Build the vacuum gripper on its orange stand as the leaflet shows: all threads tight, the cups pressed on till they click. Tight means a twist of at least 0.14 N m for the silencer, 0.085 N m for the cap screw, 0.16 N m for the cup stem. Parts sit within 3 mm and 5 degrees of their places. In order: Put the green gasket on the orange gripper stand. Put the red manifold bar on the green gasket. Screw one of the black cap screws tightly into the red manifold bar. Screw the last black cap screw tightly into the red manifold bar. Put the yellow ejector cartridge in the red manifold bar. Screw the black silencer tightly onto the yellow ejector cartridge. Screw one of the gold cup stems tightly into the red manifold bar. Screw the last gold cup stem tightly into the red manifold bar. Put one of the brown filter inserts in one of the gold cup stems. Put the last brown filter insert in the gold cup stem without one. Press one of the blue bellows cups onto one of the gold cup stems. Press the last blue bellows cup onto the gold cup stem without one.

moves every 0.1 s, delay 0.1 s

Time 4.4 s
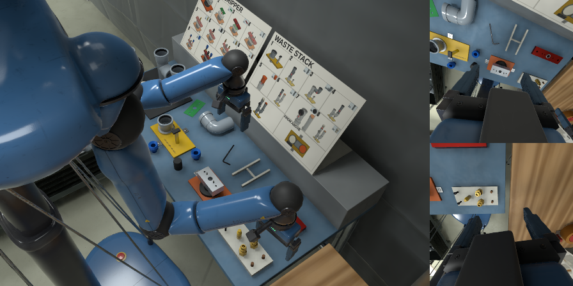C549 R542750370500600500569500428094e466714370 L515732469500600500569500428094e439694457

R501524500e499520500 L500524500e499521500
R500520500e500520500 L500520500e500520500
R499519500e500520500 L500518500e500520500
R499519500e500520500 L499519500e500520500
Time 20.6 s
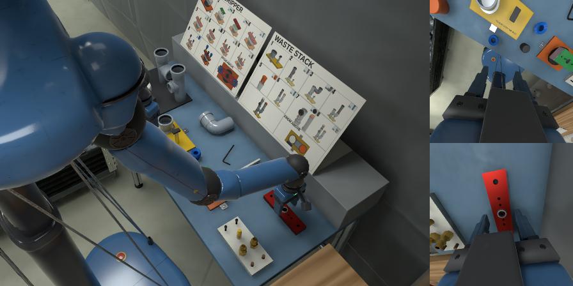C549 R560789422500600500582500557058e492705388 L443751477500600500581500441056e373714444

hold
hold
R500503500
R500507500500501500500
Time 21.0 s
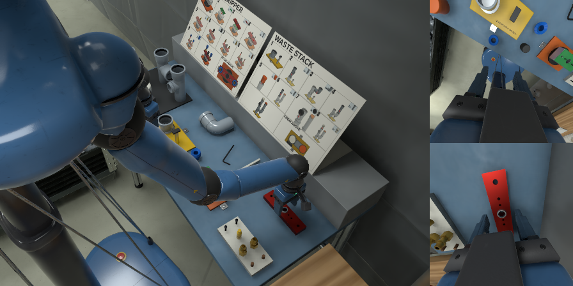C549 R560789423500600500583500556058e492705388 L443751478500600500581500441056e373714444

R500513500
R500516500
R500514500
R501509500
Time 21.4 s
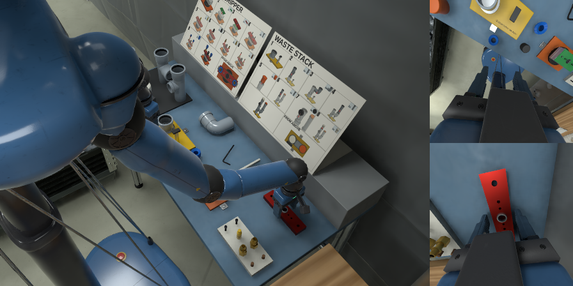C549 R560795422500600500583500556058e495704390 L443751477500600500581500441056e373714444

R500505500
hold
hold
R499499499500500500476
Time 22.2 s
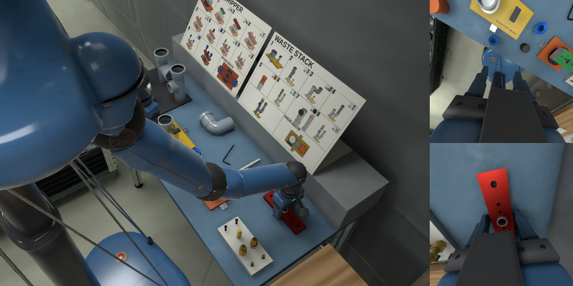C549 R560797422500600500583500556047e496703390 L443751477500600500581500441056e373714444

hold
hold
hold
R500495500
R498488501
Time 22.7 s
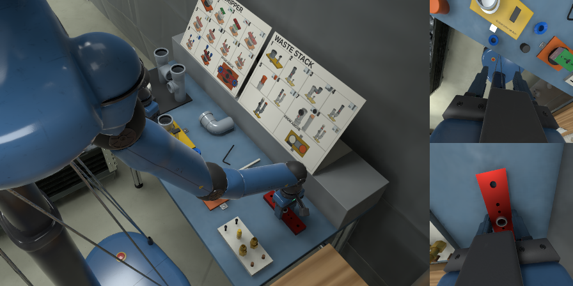C549 R560797422500600500583500556044e496703390 L443751477500600500581500441056e373714444

R493476504
R485466506
R475461509
R467461512
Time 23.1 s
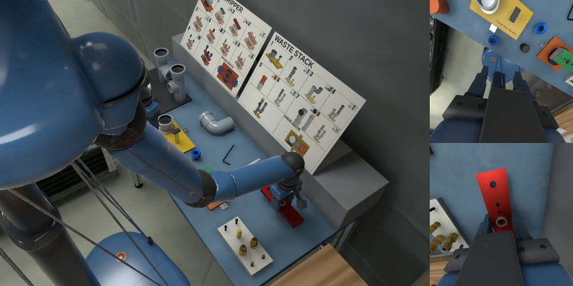C549 R556786424500600500583500556044e489707388 L443751478500600500581500441056e373715444

R463467514
R461476515
R460486516
R460494516
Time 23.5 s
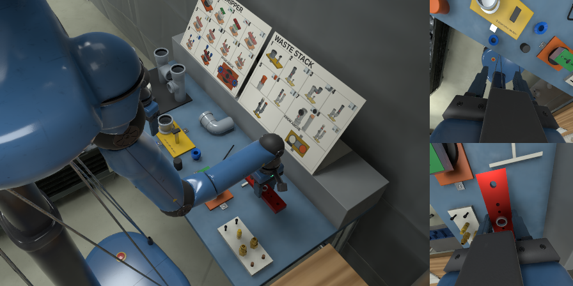C549 R539774430500600500583500556044e476712384 L443751478500600500581500441056e373714444

R460498515
R460499515
R460499516
R460499516
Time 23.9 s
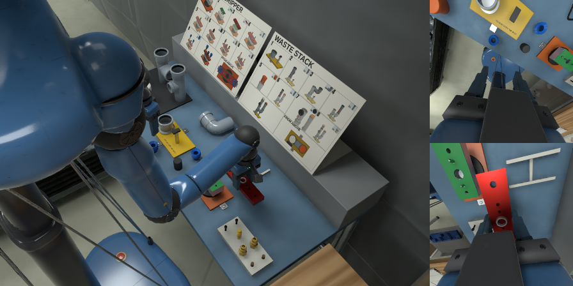C549 R520773438500600500583500556044e465714379 L443751477500600500581500441056e373714444

R460499515
R461499514
R465500513
R471501511
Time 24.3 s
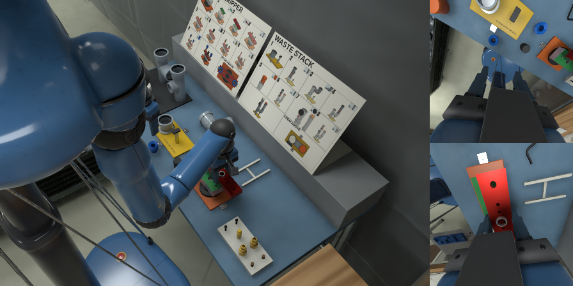C549 R503773444500600500583500556044e460715376 L443751478500600500581500441056e373714444

R480503508
R488505505500499500500
R495504502
hold
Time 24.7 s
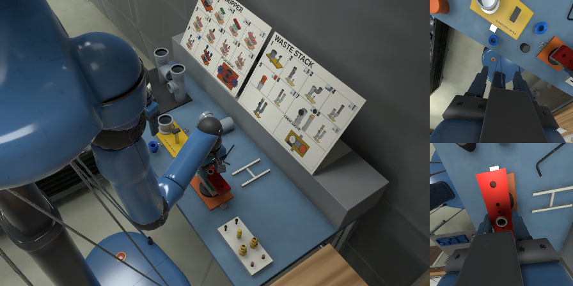C549 R497775446500600500583500556044e459715376 L443751478500600500581500441056e373714444

hold
hold
hold
R499503500
R499507501500501500500
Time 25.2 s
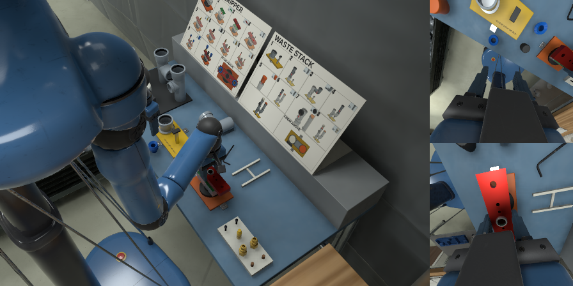C549 R497775446500600500583500556044e459715376 L443751477500600500581500441056e373714444

R500509500
R500508500
R500504500
hold
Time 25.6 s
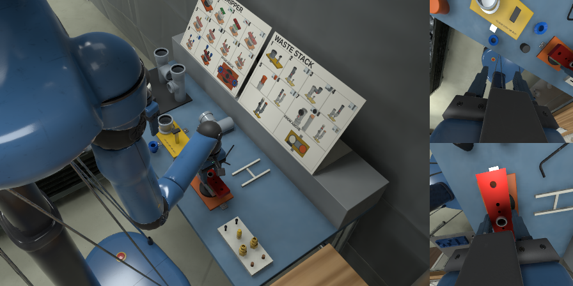C549 R497779447500600500583500555044e459715376 L443751478500600500581500441056e373714444

hold
R500500500500500500515
R500500500500500500509
hold
hold
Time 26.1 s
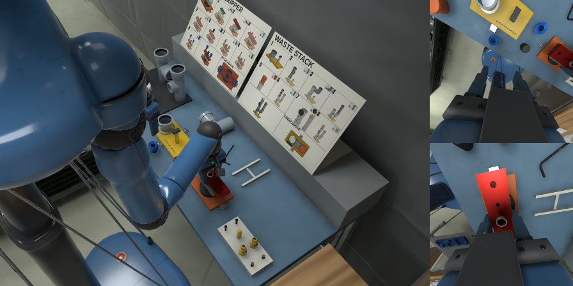C549 R497779447500600500583500556051e459715376 L443751477500600500581500441056e373714444

hold
hold
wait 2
R500493499
R500485497500500500469
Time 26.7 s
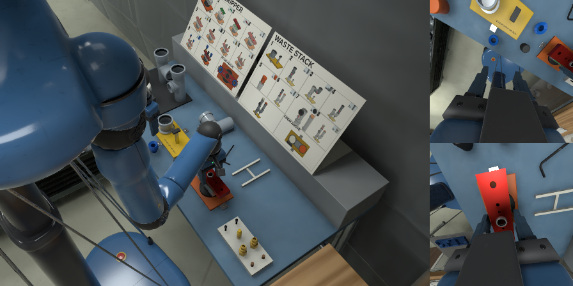C549 R497780447500600500583500556053e459715376 L443751477500600500581500441056e373714444

R503483490
R506485480
R509490468
R511497459
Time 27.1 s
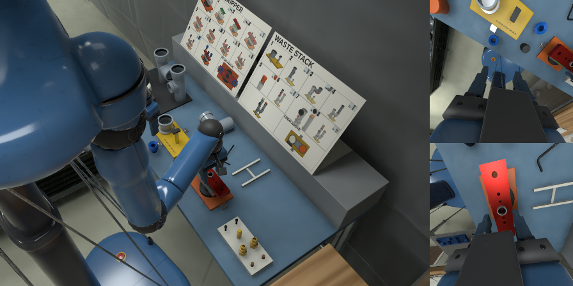C549 R498773442500600500583500556042e458715373 L443751478500600500581500441056e373714444

R513500454
R514501452
R514505452
R514510454
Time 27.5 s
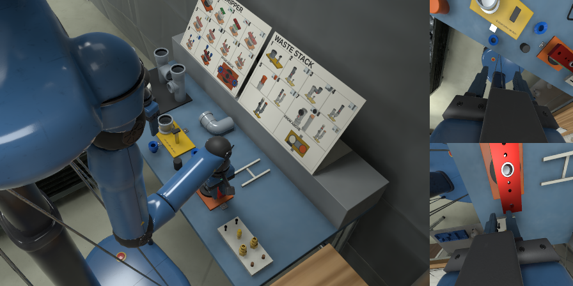C549 R504772422500600500583500556022e450714363 L443751477500600500581500441056e373714444

R511520462
R508527472
R505525483
R503517492
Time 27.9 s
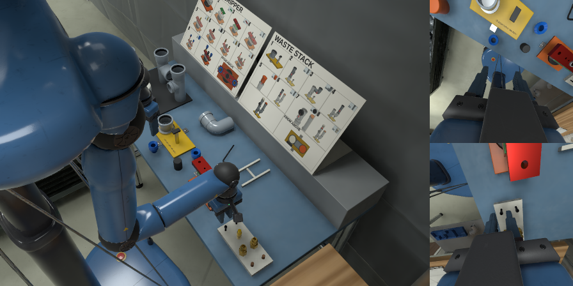C549 R509782405500600500583500556022e443714362 L443751477500600500581500441056e373714444

R501508497
hold
R499500500500499500500
hold
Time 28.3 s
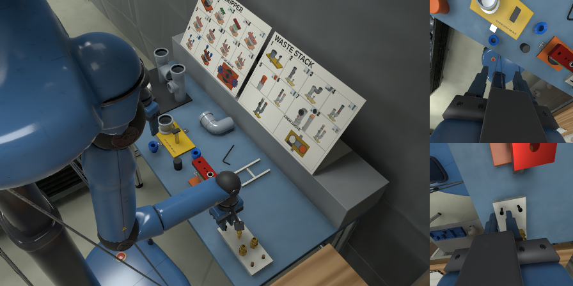C549 R510785404500600500583500556022e443714362 L443751477500600500581500441056e373714444

hold
R500504501
R501508501
R501509500
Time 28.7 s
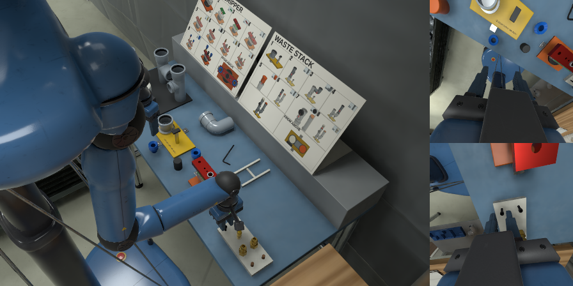C549 R509786404500600500583500556022e443714362 L443751477500600500581500441056e373714444

R500508500
R500505500
hold
hold
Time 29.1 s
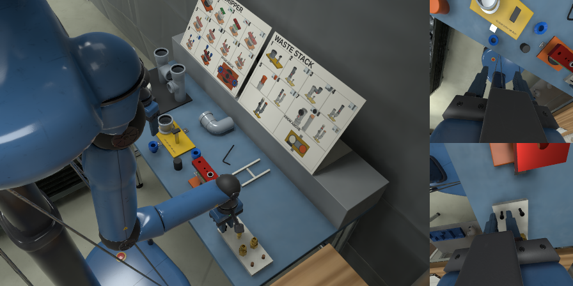C549 R510789404500600500583500556022e443714362 L443751477500600500581500441056e373714444

R500500500500500500478
hold
hold
hold
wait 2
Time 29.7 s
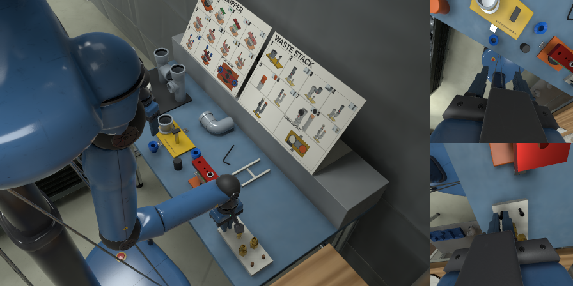C549 R510789404500600500583500556009e443714362 L443751477500600500581500441056e373714444

hold
hold
R500493500
R499486501
R498476504500494500500
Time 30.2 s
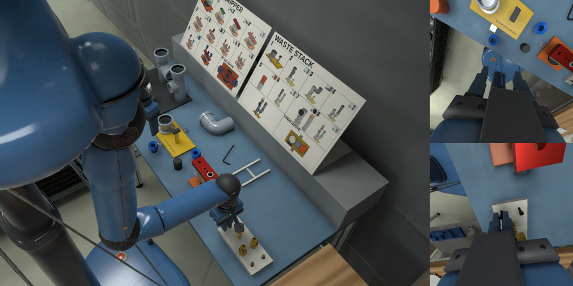C549 R510787404500600500583500556009e443714362 L443751477500600500581500441056e373714444

R497466509500487500500
R494461518500476500500
R490461527500466500500
R488467536500460501500
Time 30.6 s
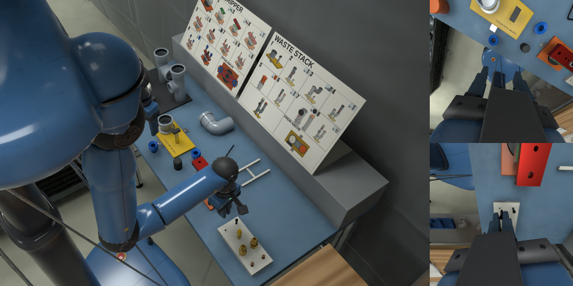C549 R507770412501600500559499581009e445714361 L443751477500600500581500441056e373714444

R487475541500458501500
R485486543500458501500
R485495543500458501500
R485499543500458501500
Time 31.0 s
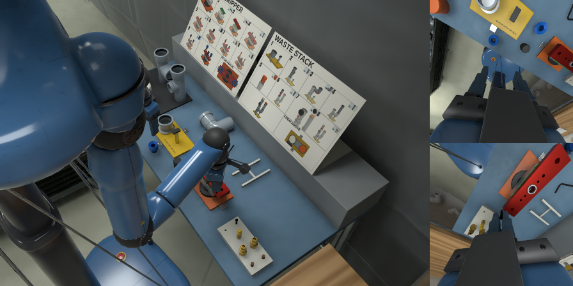C549 R501763427500600500507500600009e451715364 L443751477500600500581500441056e373714444

R485499543501458501500
R486500542501458500500
R487501539501459500500
R489502531501464501500
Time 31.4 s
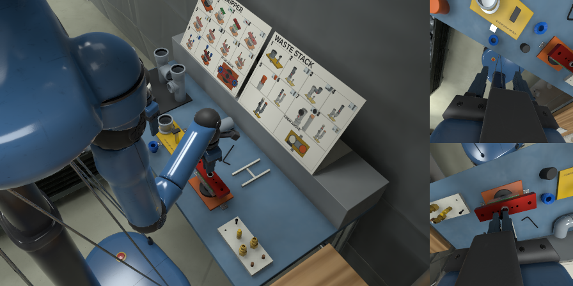C549 R494763448500600500440500580009e459715377 L443751477500600500581500441056e373714444

R492504522500471501500
R496507512500483500500
R498509504501493500500
R499506501
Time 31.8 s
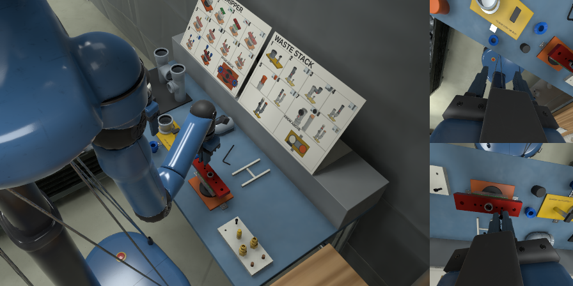C549 R492765454500600500420500560009e461714381 L443751478500600500581500441056e373714444

hold
hold
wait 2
R500502500
R501505500
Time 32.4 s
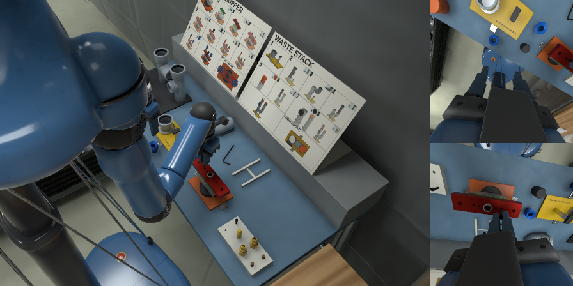C549 R492767454500600500419500559009e461714381 L443751478500600500581500441056e373714444

R500510500
R500514500
R499516500
R499514501
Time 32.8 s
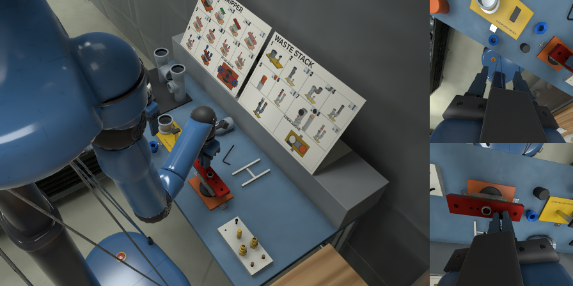C549 R492772454500600500419500559009e461714381 L443751477500600500581500441056e373714444

R500508501
R500502500
hold
hold
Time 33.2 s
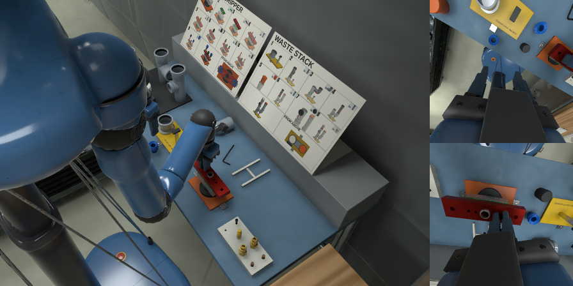C549 R492774454500600500419500559009e461714381 L443751477500600500581500441056e373714444

R500502500500525500500
R501502500500550500500
R501502500500558500500
R501501500500559500500
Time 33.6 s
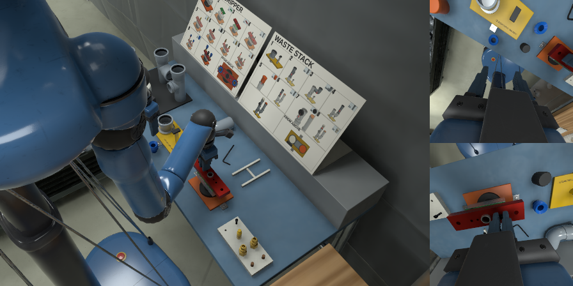C549 R492774454500600500466500594009e461714381 L443751477500600500581500441056e373714444

R501501500500559500500
R501501500500560500500
R500501500500560500500
R500501500500559500500
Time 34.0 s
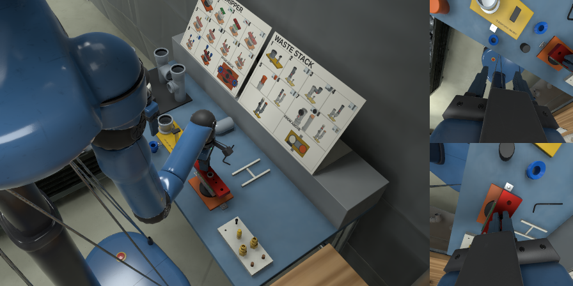C549 R492774454500600501542500591009e460714380 L443751477500600500581500441056e373714444

R500501500500559500500
R500501500500560500500
R500501500500560500500
R501501500500559500500
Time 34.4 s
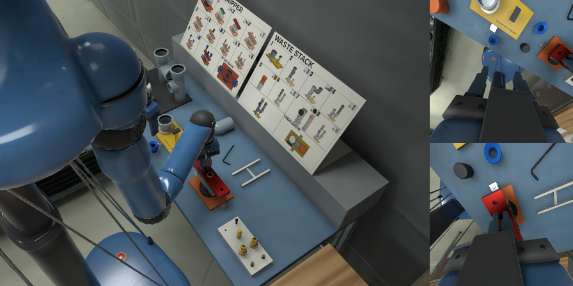C549 R492775454500600500599500513009e460714380 L443751477500600500581500441056e373714444

R501501500500559500500
R500501500500560500500
R500501501500560500500
R500501501500559500500
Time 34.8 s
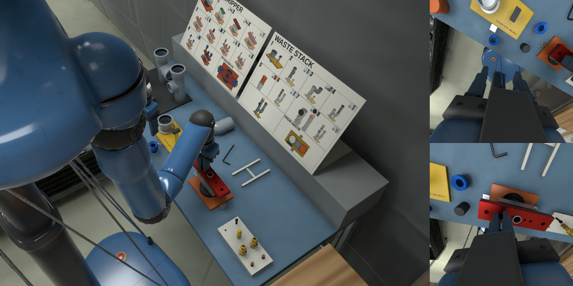C549 R491775454500600500579500439009e460714380 L443751477500600500581500441056e373714444

R500501501500559500500
R501501500500560500500
R501501500500560500500
R501501500500560500500
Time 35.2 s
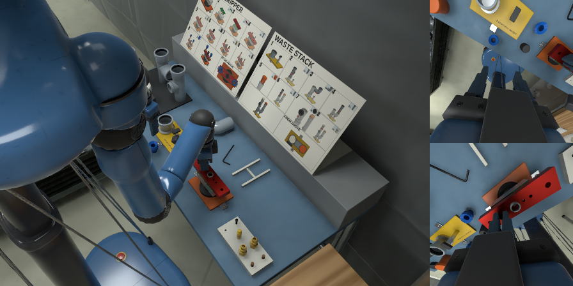C549 R491775454500600500490500400009e460714380 L443751477500600500581500441056e373714444

R501501501500559500500
R501501501500559500500
R501501501500560500500
R501500501500560500500
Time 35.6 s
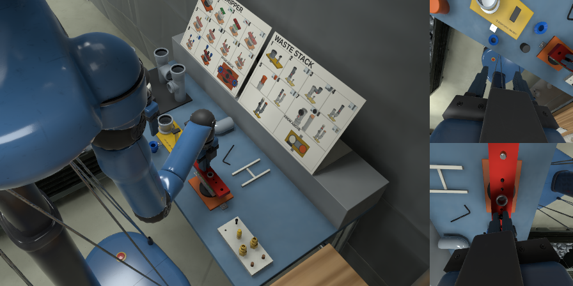C549 R491775454500600500423500436009e461714381 L443751477500600500581500441056e373714444

R501500500500559499500
R501500500500555499500
R500500500500534500500
R500500500500512500500
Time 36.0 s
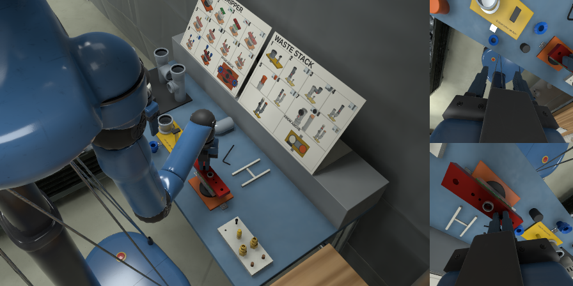C549 R492775454500600500401500513009e461714381 L443751478500600500581500441056e373715444

hold
hold
R500500500500500500514
R500500500500500500507
hold
